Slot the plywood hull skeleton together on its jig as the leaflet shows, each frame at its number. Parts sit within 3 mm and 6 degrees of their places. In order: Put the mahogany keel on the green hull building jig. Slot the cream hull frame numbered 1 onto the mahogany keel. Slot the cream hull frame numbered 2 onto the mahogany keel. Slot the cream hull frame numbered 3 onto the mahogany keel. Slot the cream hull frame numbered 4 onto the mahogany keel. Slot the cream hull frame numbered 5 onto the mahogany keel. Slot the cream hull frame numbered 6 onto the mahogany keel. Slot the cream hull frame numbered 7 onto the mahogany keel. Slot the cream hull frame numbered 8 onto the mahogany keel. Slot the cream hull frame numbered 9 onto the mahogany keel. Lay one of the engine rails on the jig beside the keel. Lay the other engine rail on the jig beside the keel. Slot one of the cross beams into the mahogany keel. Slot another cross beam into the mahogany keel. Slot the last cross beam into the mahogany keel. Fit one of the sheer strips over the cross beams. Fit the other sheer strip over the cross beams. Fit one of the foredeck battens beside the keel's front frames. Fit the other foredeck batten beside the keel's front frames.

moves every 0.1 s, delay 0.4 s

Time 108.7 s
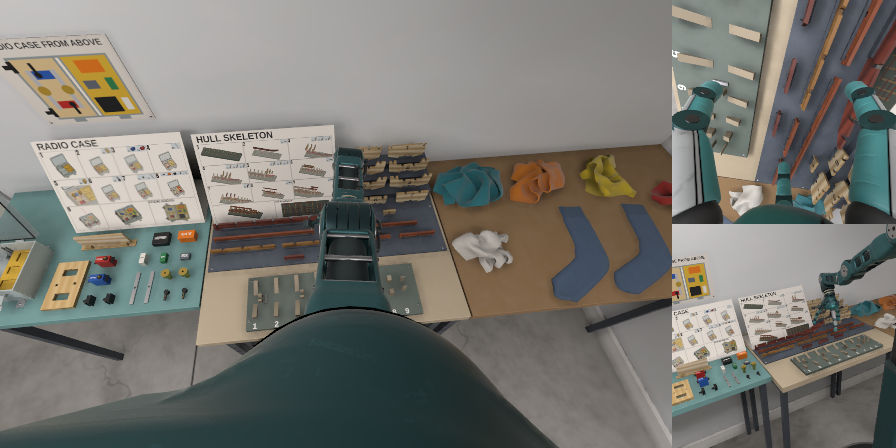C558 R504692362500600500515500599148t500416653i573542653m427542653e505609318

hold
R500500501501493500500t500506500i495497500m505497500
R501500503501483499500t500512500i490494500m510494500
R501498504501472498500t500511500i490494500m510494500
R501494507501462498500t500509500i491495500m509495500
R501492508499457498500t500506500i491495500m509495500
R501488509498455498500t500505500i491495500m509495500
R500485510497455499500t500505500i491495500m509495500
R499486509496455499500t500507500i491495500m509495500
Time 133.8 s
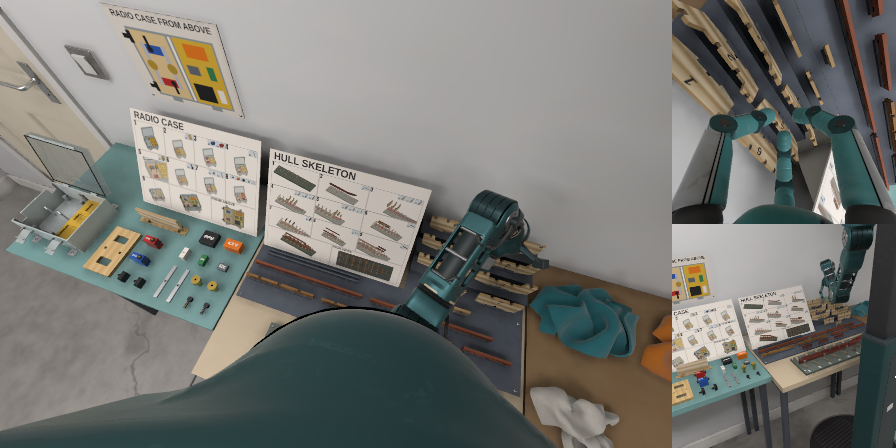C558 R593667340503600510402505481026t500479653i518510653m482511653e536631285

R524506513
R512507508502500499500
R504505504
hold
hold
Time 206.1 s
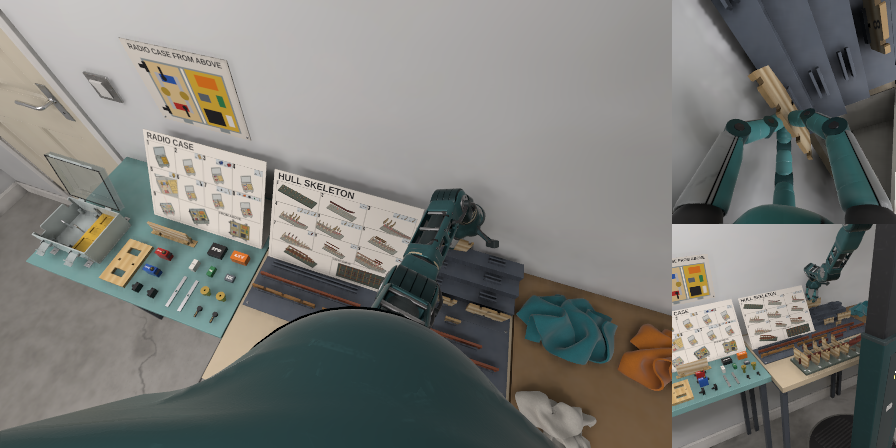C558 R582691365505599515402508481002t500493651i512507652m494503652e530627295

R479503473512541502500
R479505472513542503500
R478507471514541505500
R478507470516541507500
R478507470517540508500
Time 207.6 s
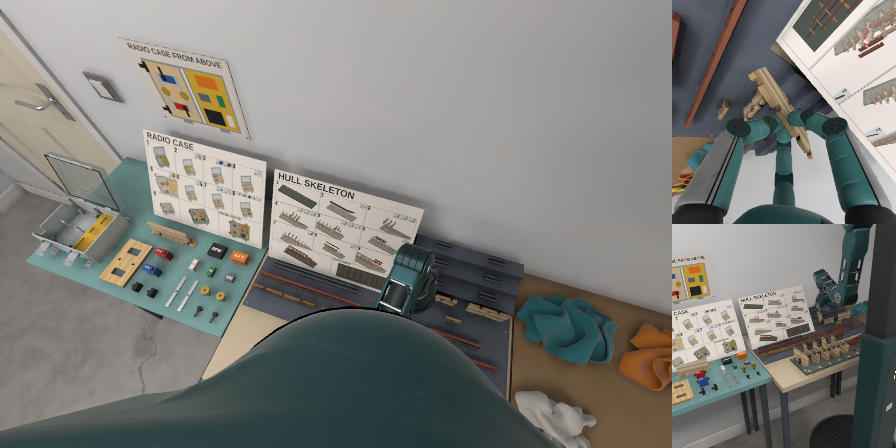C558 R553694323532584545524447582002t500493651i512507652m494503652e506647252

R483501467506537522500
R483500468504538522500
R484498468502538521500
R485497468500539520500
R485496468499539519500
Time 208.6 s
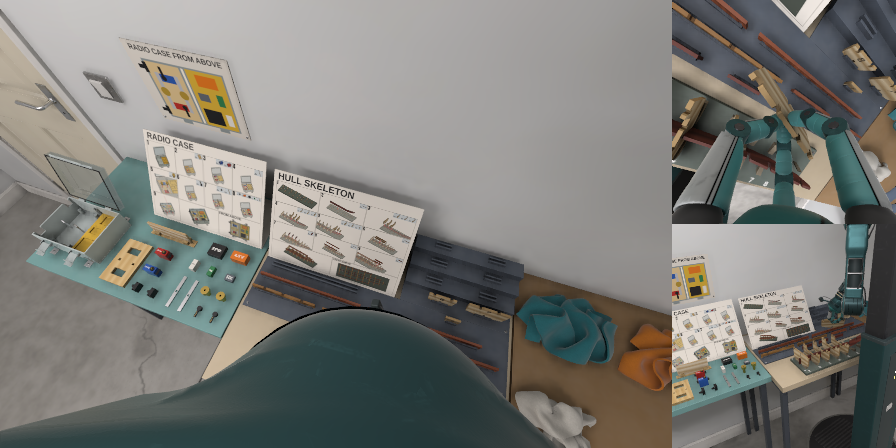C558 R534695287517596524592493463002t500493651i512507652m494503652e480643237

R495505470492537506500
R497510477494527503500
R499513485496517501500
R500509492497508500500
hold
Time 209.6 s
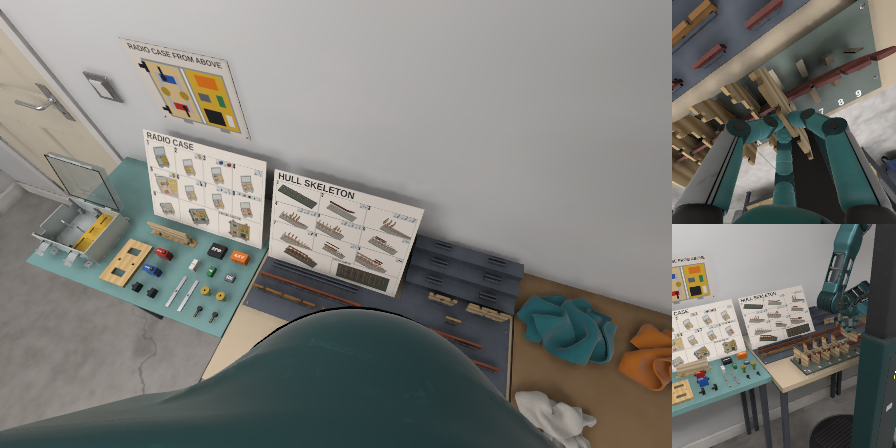C558 R528698263504600499520498402002t500493651i512507652m494503652e464637250

R502504500500500503500
R502508500500500506500
R502513500500500505500
R501515500
R500514500
R499512500
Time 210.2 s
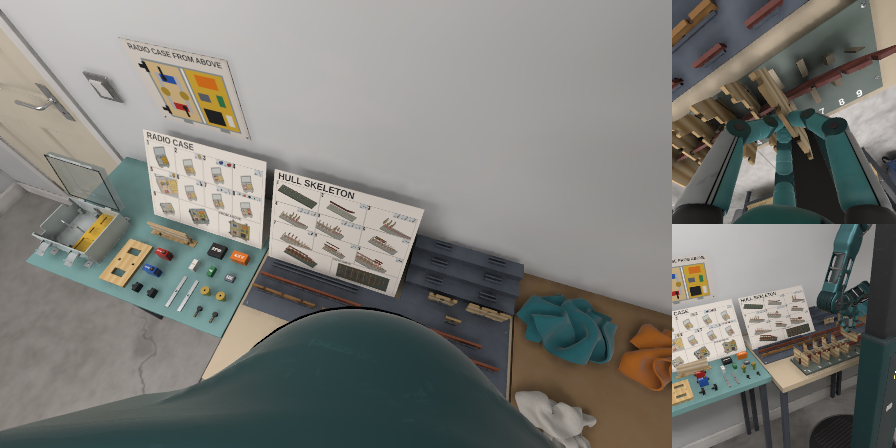C558 R529699262501600499519499402002t500493651i512507652m494503652e467638249

R499511500
R500510500
R501508500
R500505500
hold
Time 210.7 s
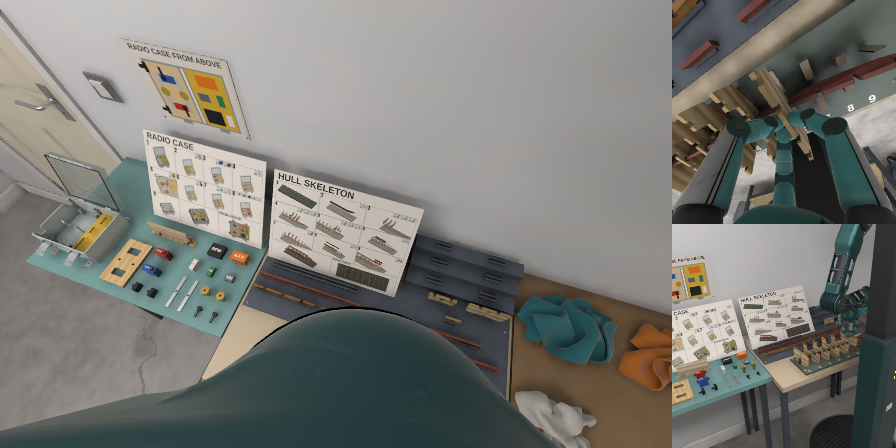C558 R529707263498600499520499402002t500493651i512507652m494503652e468639249

hold
R500500500
hold
Rm517490488
Rt500507496i487492493m511494492
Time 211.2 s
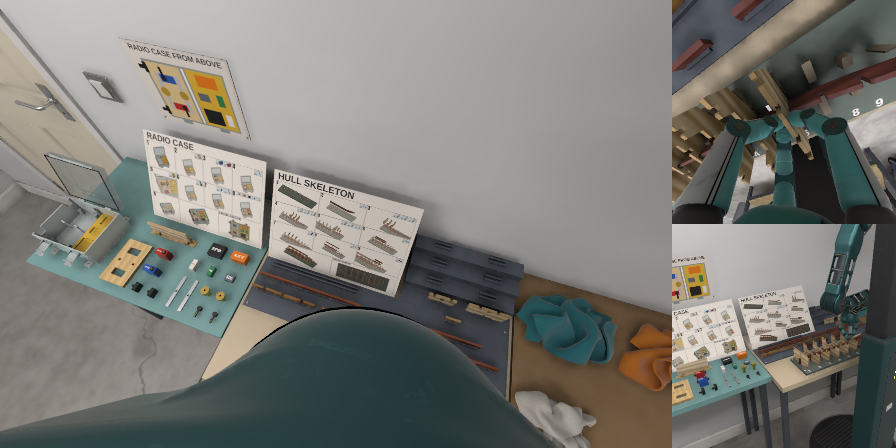C558 R529710263498600499520499402002t500493651i512507652m494503652e468639249

Rt500496499i496498497m499501497
Rt500490501i503502500m491505500
Rt500489501i504502500m490506501
Rt500491502m490506502
Rt500496501m495503501
Rt500499500m499501500
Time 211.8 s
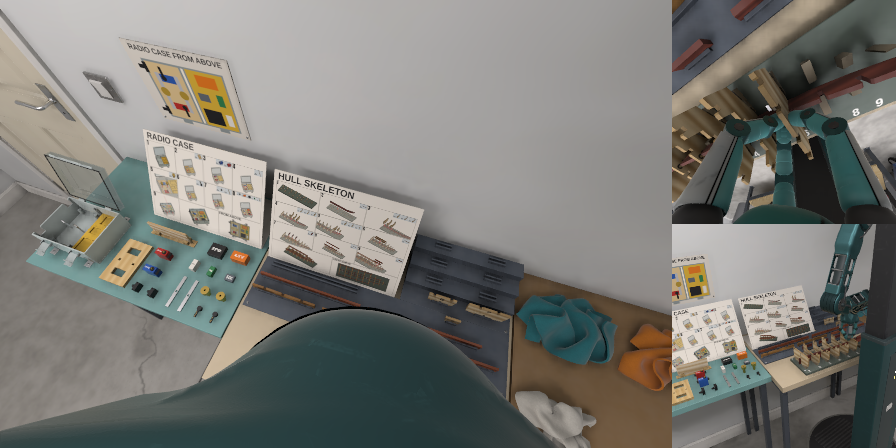C558 R529710262498600499520499402005t500491651i513507652m493504651e469639249

Rt500501500
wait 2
R502486502501498500500t500497500i502501500m498501500
R506474506501493500500
R519475518502480497500
R532484530504466494500
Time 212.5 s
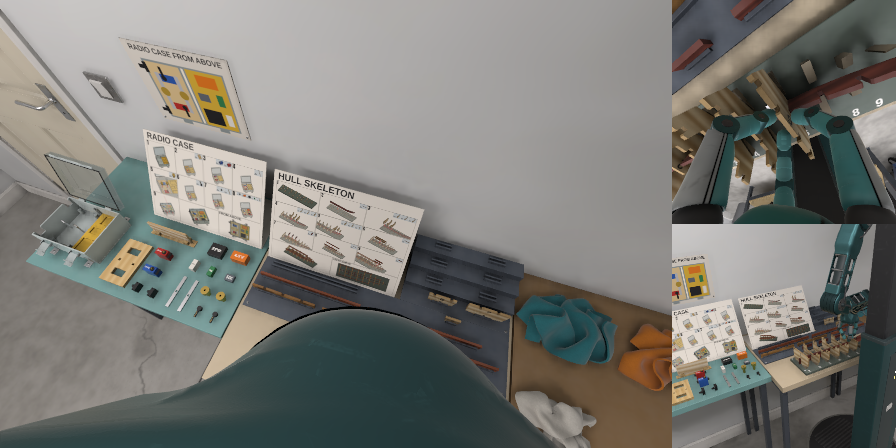C558 R529710262498600499520499402021t500482653i516509652m484510652e469639249

R538495535505460491500
R540503535505458488500
R539507533505459485500
R536507531505460482500
R533506527503460481500
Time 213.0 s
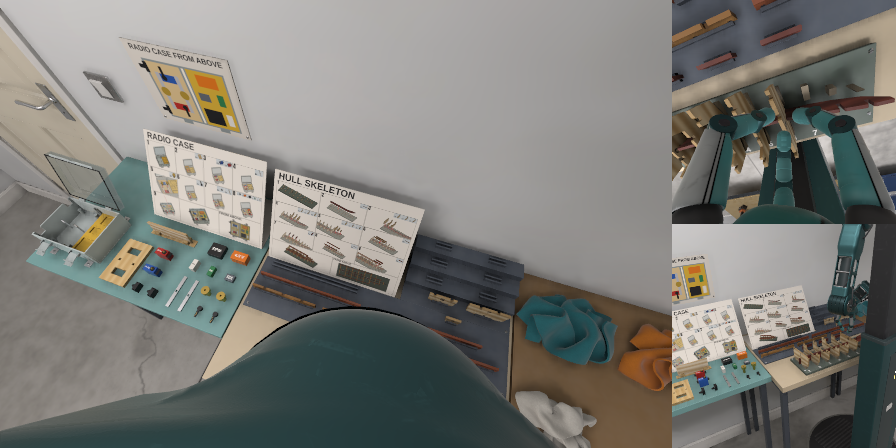C558 R539700272504600503553501415026t500479653i518510652m482511652e484644243

R533504525500460480500
R534503523498459481500
R534502522496459482500
R533501521492460484500
R532499519490459485500
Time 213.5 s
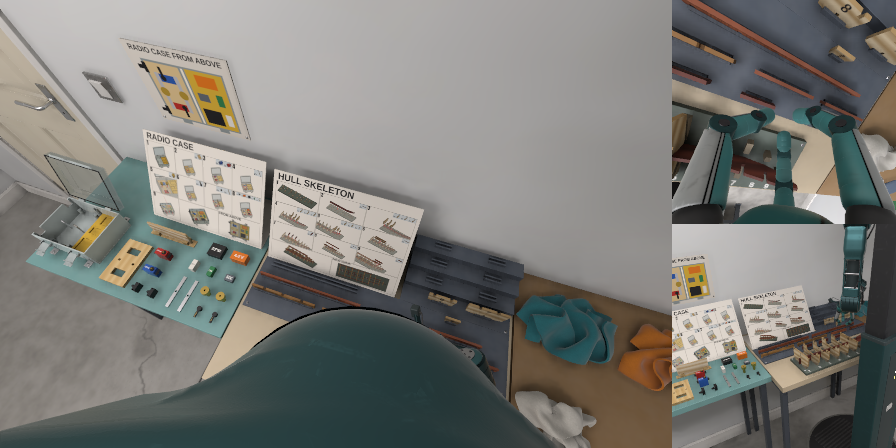C558 R559703289525594521595480475026t500478653i518510652m482511652e502647246

R531498518488459488500
R530498516486459491500
R530498515485459494500
R530498514484458496500
R529498514484458497500
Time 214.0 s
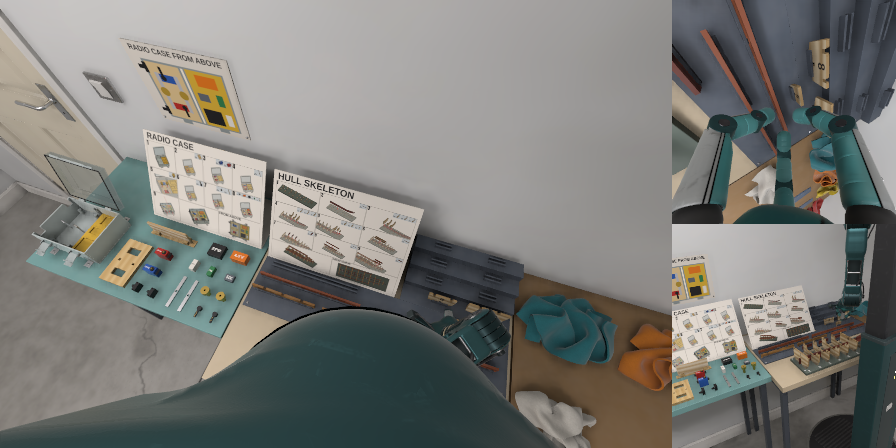C558 R578704302531589533570455555026t500478653i518510652m482511652e517645256

R528498513485458498500
R528499512487458498500
R527501512489458498500
R525504511490459497500
R523506509493462496500
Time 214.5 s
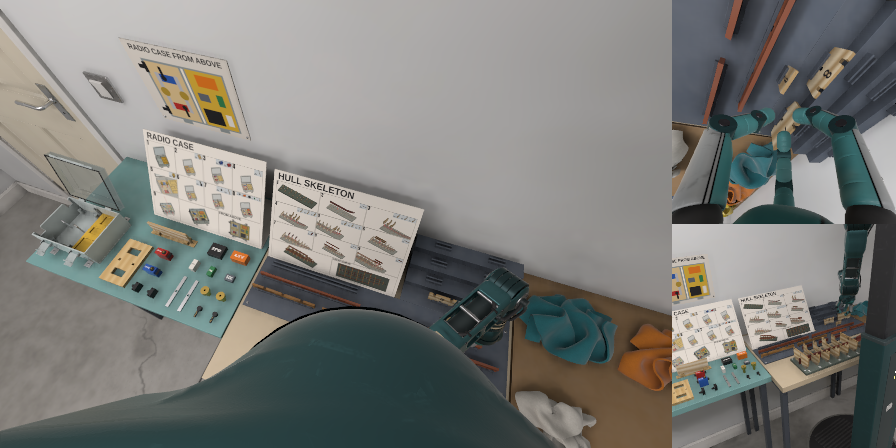C558 R592703309516595527512471595026t500478653i518510652m482511652e534637271

R517509507496471496500
R510510504498482497500
R504507502500492498500
hold
hold
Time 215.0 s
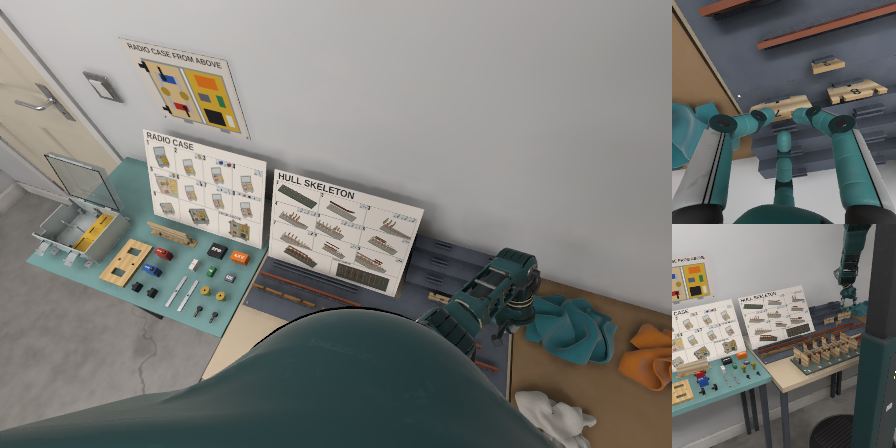C558 R606706314504599515439490579026t500478653i518510652m482511652e543630279

hold
hold
hold
hold
R499507500
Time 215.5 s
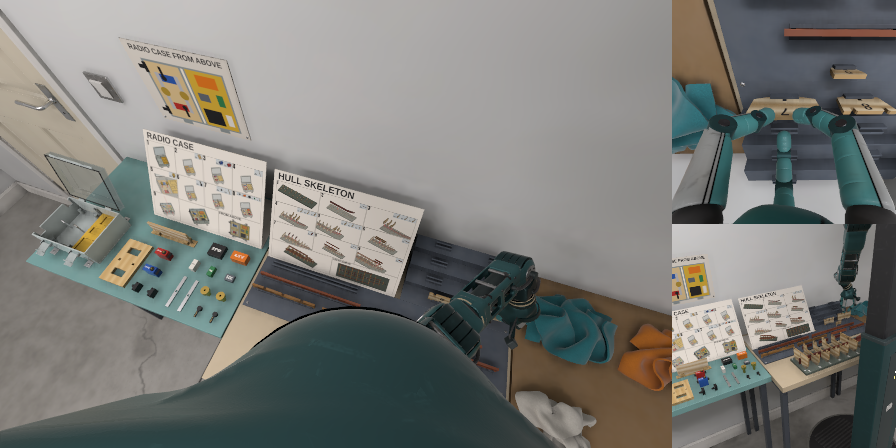C558 R607707315504599515433491574026t500478653i518510652m482511652e544629280

R498514499499500499500
R498514500
R499510500
R500505500
hold
hold
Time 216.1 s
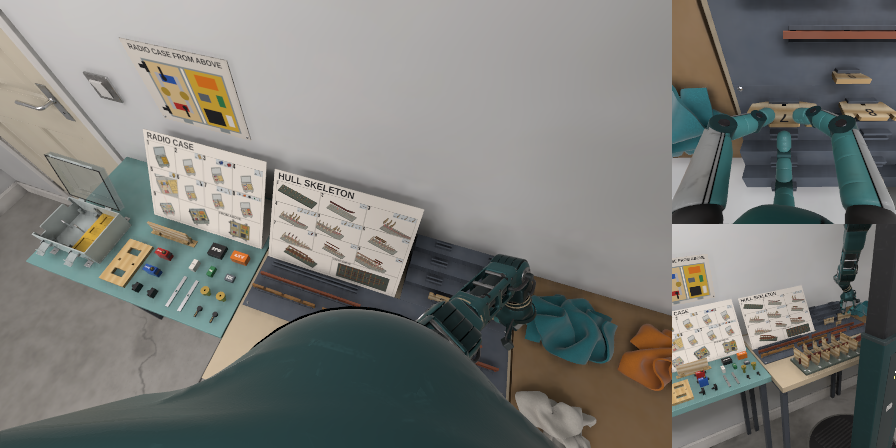C558 R607712315505599515433493574026t500478653i518510652m482511652e545628281

hold
Rt500505500i496498500m504498500
hold
Rt500506500i496498500m504498500
Rt500506500i496498500m504497500
Rt500505500i496498500m504498500
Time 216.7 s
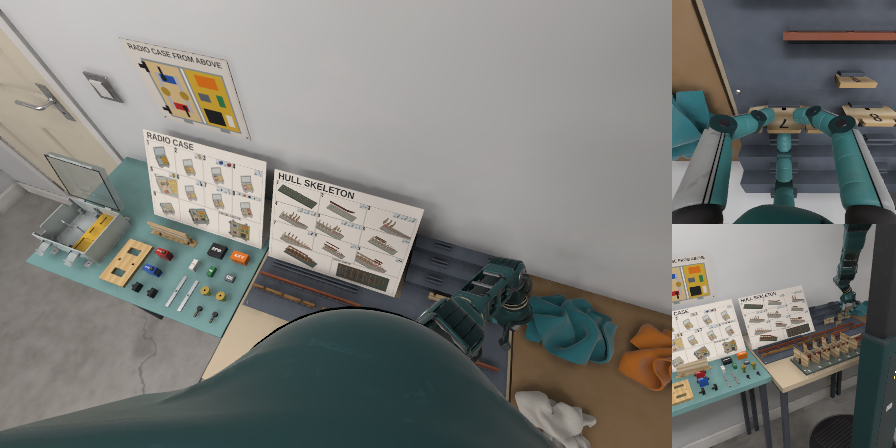C558 R607713315505599515433493574022t500481653i517510652m483510652e545628281

Rt500506500i496498500m504497500
Rt500506500i496497500m505497500
Rt500500499i495497500m500500499
Ri495497500
Ri495497499
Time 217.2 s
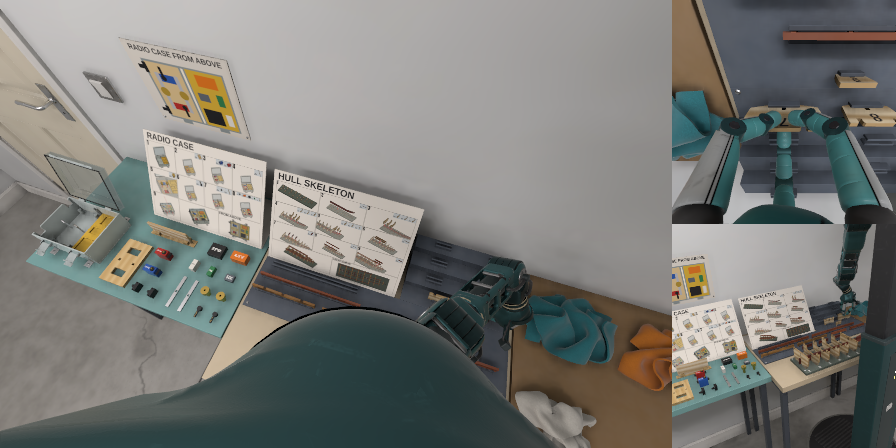C558 R607713315505599515433493574009t500489653i511507653m487507653e545628281

Rt500503499i496498498m505497498
Rt500509496i491495493m513493494
Rt500514494i485491489m519489490
Rt500513493i484491488m520489488
hold
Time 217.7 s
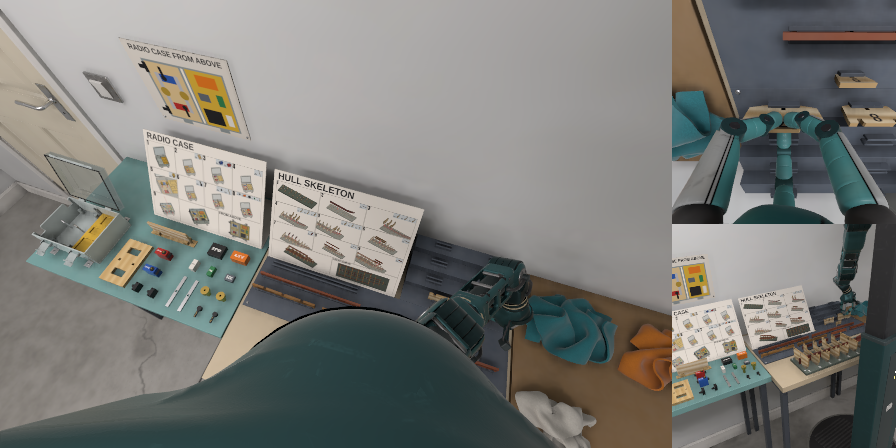C558 R607713315505599515433493574007t500489652i507504653m486508653e545628281

hold
R500496500
R500491500500501500500
R499489500500503500500
R498489499501507500500
R494490496504518499500
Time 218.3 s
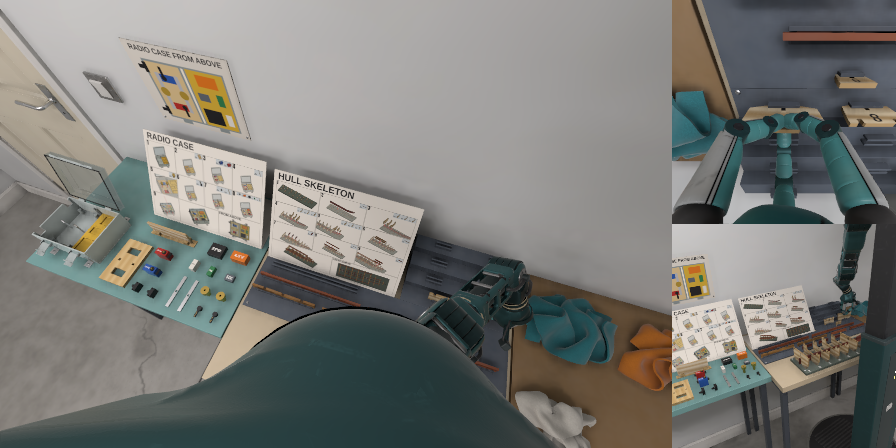C558 R607712315505599514433493574002t500493651i506503651m488507653e545628281

R490491494506530499500
R487493492508539499500
R487494491510542499500
R486495490512543501500
R485495490513543502500
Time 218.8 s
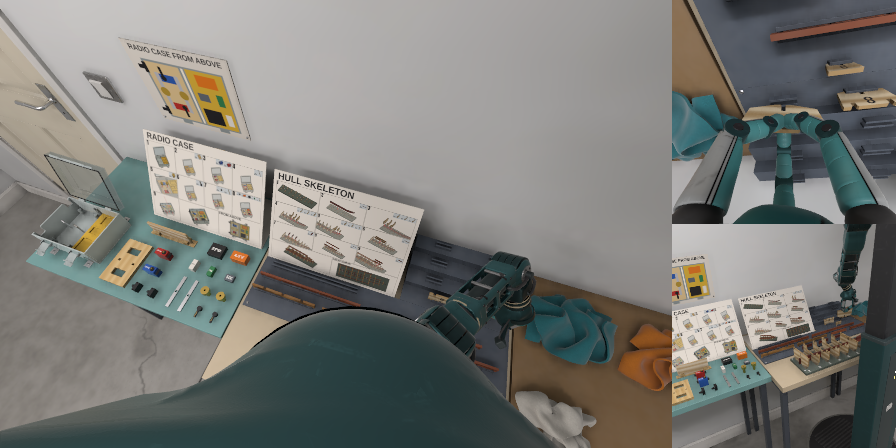C558 R604707313511598518455489589002t500493651i506503651m488507653e541632278

R485495490514543503500
R485495489516543503500
R484495488517542505500
R482494487517541506500
R482494486517541508500
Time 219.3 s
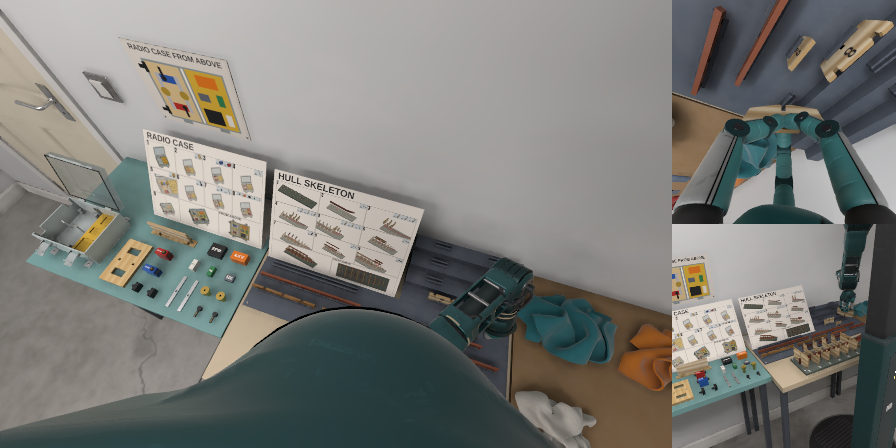C558 R597703308528593525538465586002t500493651i506503651m488507653e535637271

R482494485517541510500
R481493483517540511500
R479493482516540513500
R478493481515540515500
R478492480513541516500
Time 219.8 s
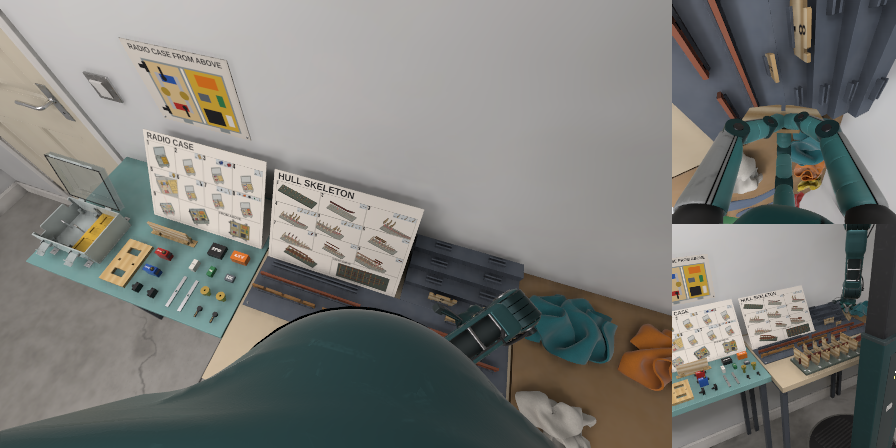C558 R588700301536589527585456529002t500493651i506503651m488507653e525643259

R477492479512541517500
R476492479510540517500
R476492478508540517500
R475492477506541518500
R475493476505542518500
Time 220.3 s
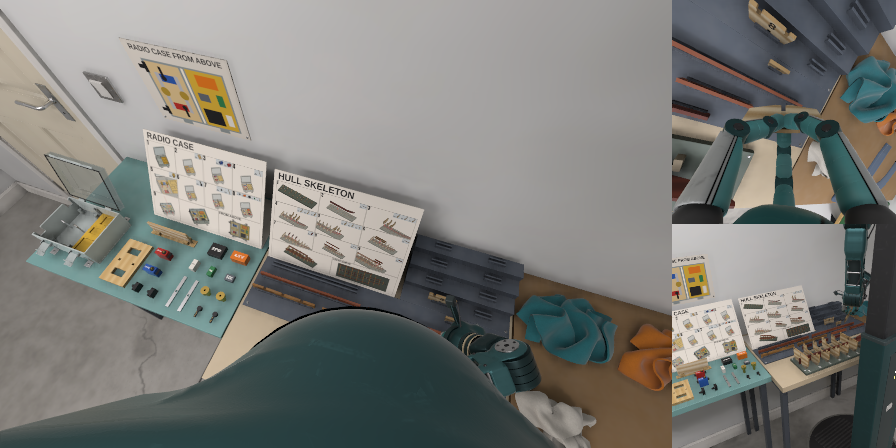C558 R576696291531592524586484451002t500493651i506503651m488507653e510646249

R475494475503542517500
R474495475501542516500
R473496475500542515500
R474498474498543514500
R474500474496543513500
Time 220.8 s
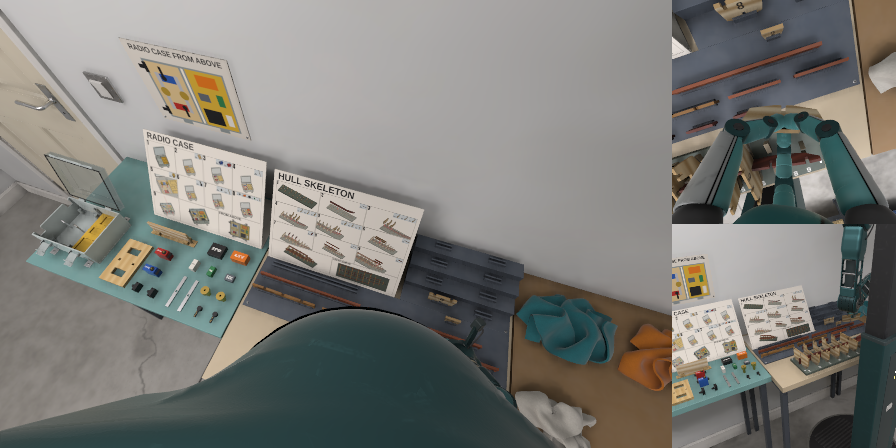C558 R561692276514598515519512403002t500493651i506503651m488507653e493646247

R475504475495541512500
R477509476495538510500
R483513482495528507500
R489514489496518504500
R495509495498508502500
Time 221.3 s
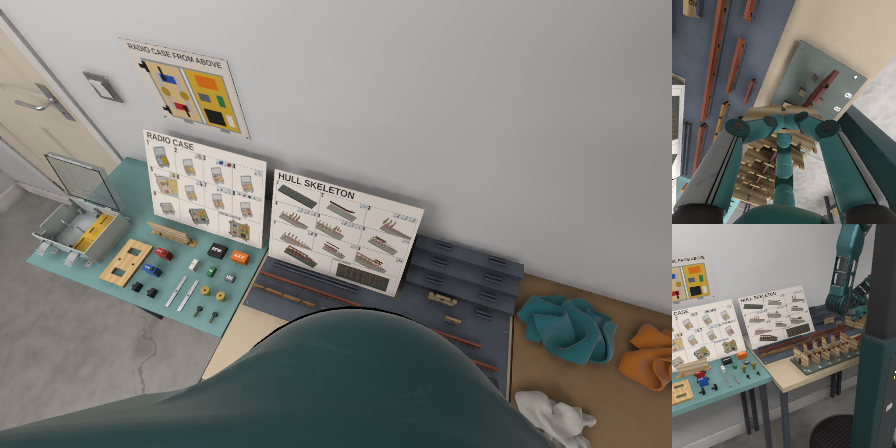C558 R549692263499600507449505414002t500493651i506503651m488507653e475642250

R498503498
R500501499499500500500
hold
R500500500
hold
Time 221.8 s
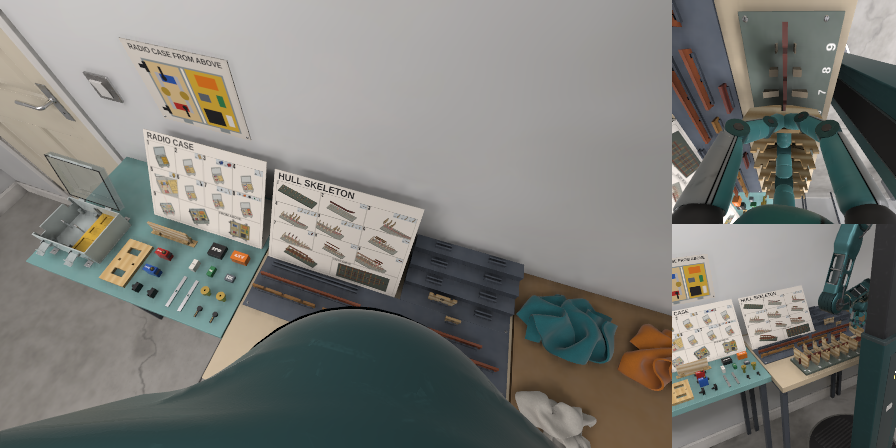C558 R543697258493600503425497434002t500493651i506503651m488507653e468639251

hold
R501503500501499501500
R501507500501498502500
R501513499500498502500
R500517499
R500517500
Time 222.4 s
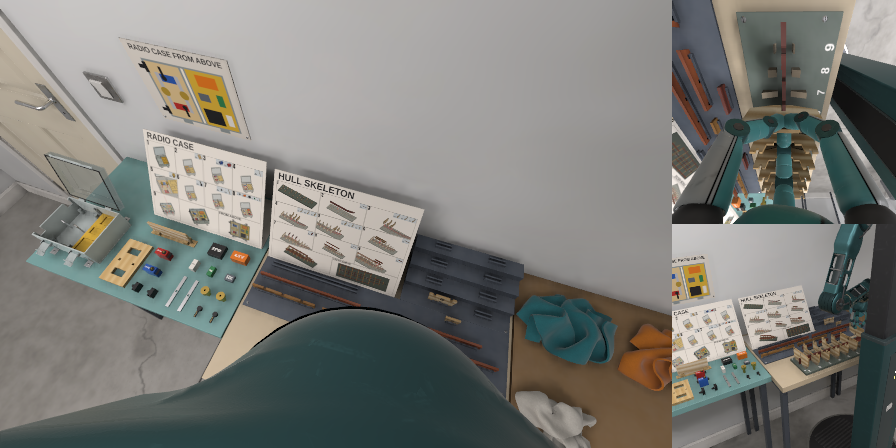C558 R543697258492600503426496433002t500493651i506503651m488507653e469639251

R499514500
R499512500
R500512500
R501509500
R500505500
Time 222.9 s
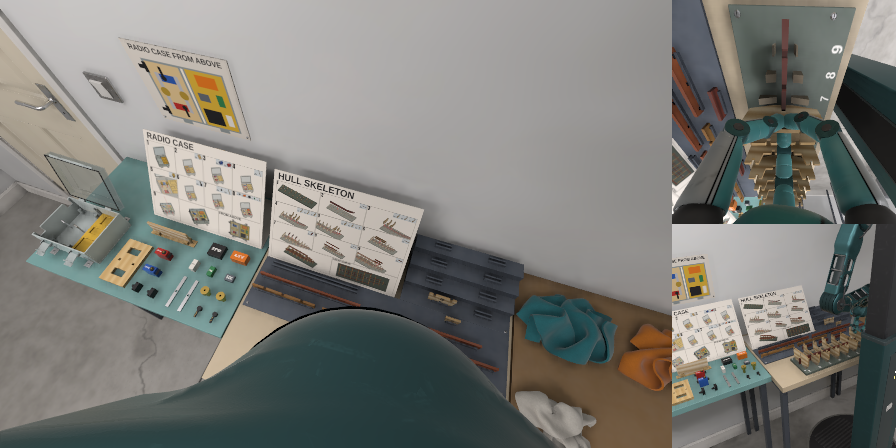C558 R543705257490600503427495432002t500493651i506503651m488507653e471640251

hold
hold
hold
Rt500509495i487492491m517490490
Rt500501498i496498496m509495494
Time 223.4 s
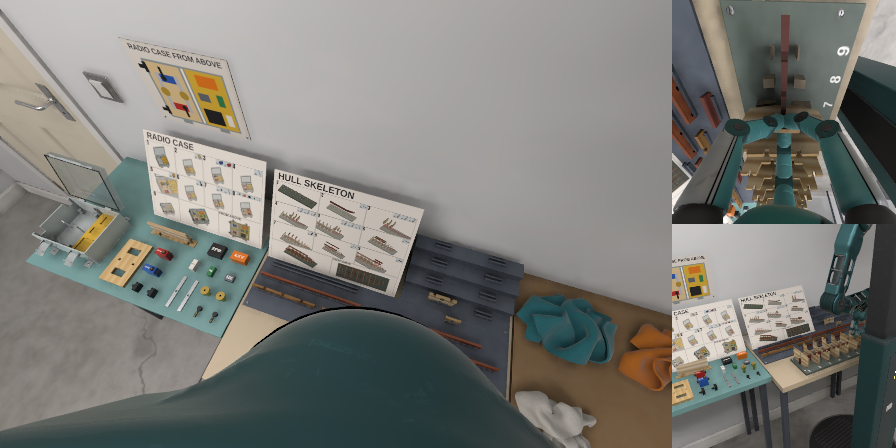C558 R543709257491600503427495432002t500493651i506503651m488507653e471640251

Rt500492501i506504500m500500499
Rt500489502i510506501m496502500
Rt500489502i510506502m496502500
Ri508505502
Rt500499500i503501501
hold
Ri499499500
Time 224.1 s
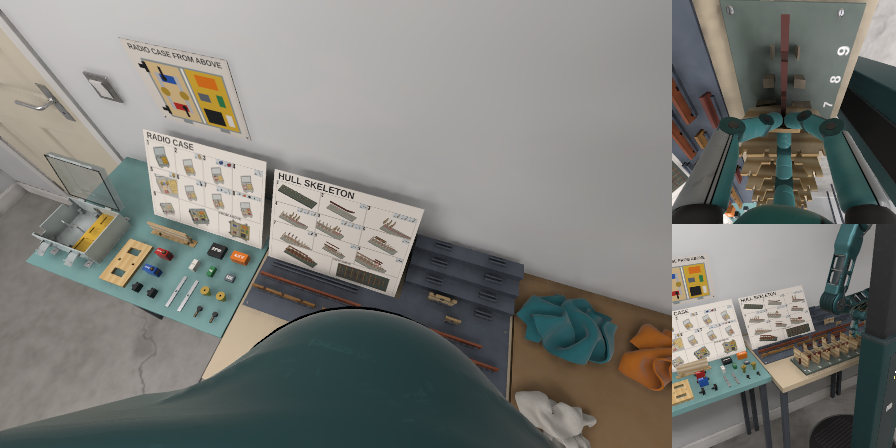C558 R543709257491600503427495432014t500484652i512507651m486508652e471640251

Rm501500500
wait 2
R502488503501495500500t500497500i502501500m498501500
R504476508502488499500
R509477516503475498500
R512486524505463497500
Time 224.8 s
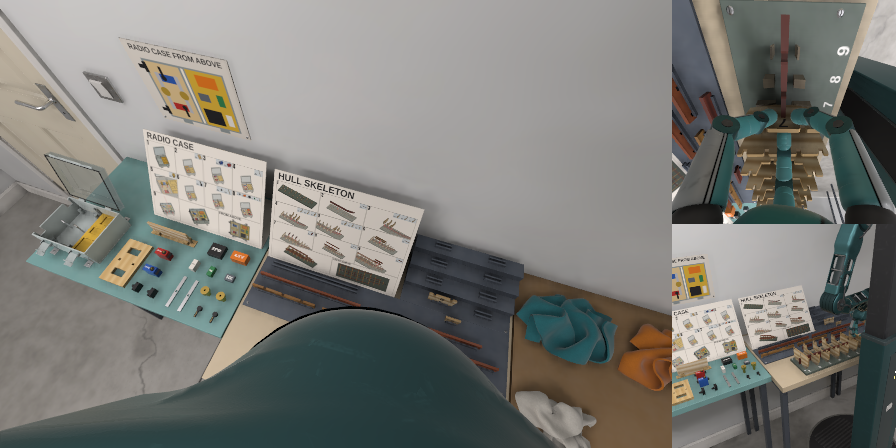C558 R543709257491600503427495432020t500481652i516509653m484509652e471640251

R515493527506456496500
R515498528507454494500
R515501527507455492500
R515503527507456490500
R514504526506456488500
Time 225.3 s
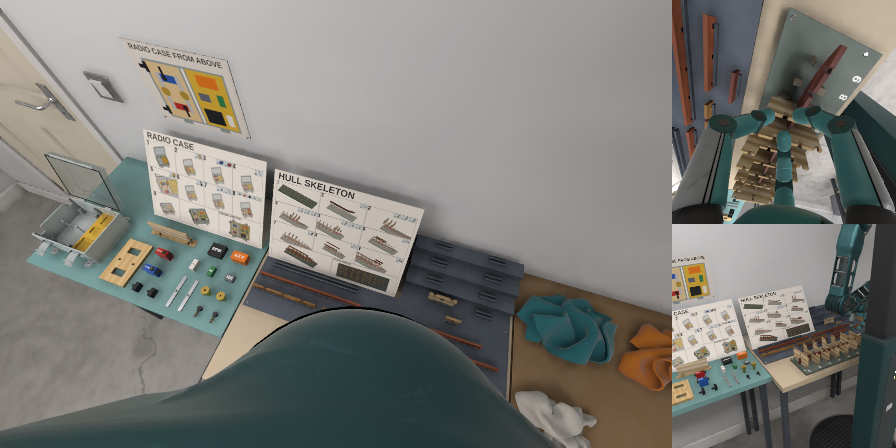C558 R548700267493600505470503405025t500479652i518510653m482510652e481644248

R513504526506456487500
R513505525505457485500
R513505524504458483500
R513505524502458482500
R512505523500458481500
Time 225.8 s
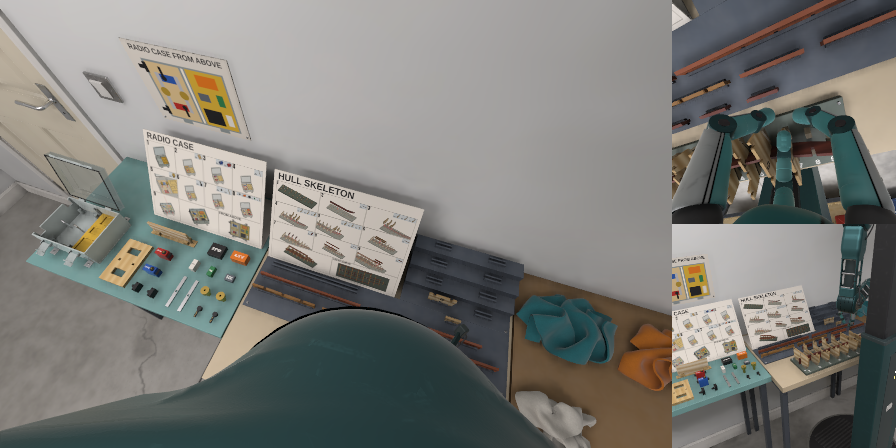C558 R556701282505599515552510415025t500479652i518510653m482510652e497646246

R511505523498459480500
R511504522496459480500
R511503522493459481500
R510502521491459482500
R510502521490458483500
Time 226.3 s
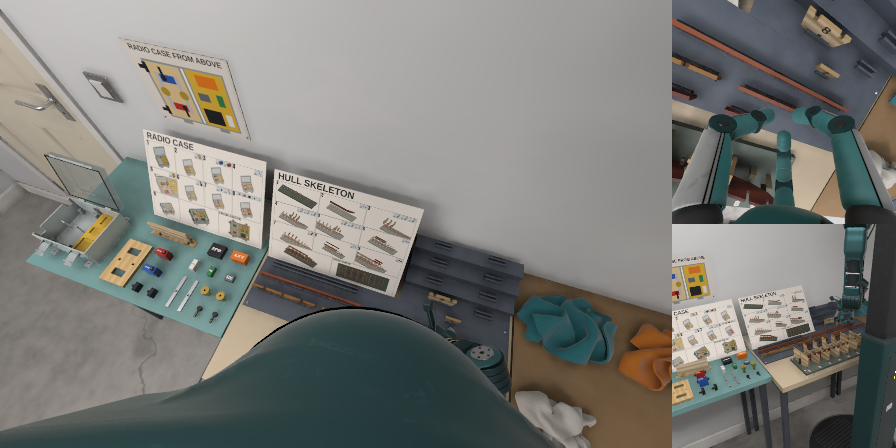C558 R563704295521594528596485477025t500479652i518510653m482510652e506647249

R510501520488458484500
R509500519486459486500
R508500519485459488500
R508499518484458490500
R507499517483458492500
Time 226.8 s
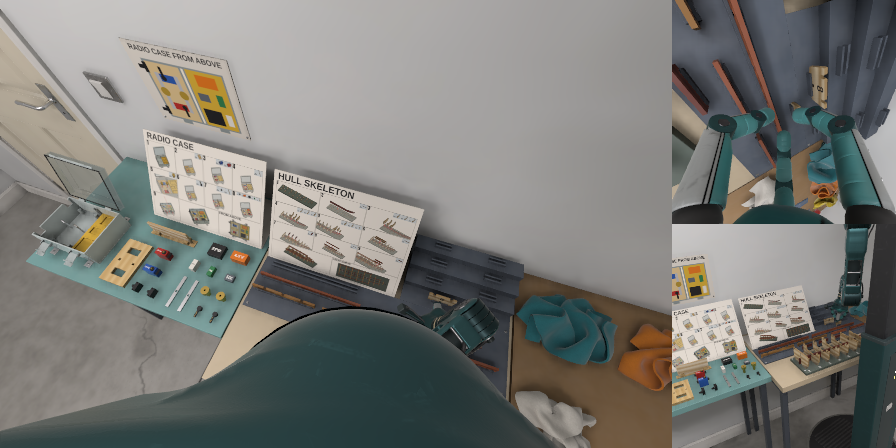C558 R568706306528590533574458553025t500479652i518510653m482510652e514646255

R507499516483458495500
R507499516483458496500
R506499515484457498500
R505499515485457500500
R505501514486456501500
